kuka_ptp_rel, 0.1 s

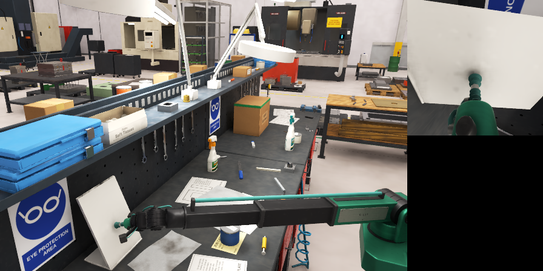R joints -37 95 289 264 -51 -46 -53, 1048 620 121, 92 0 -39, 37 34 87, 0. Torso joints 491. Camera 338 1439 837, 37 -87 -32, -92 -39 1

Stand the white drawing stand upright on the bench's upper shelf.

PTP_REL {A1 0.03, A2 -0.05, A3 0.6, A4 0.6, A5 -0.01, A6 0.05, A7 0.02}
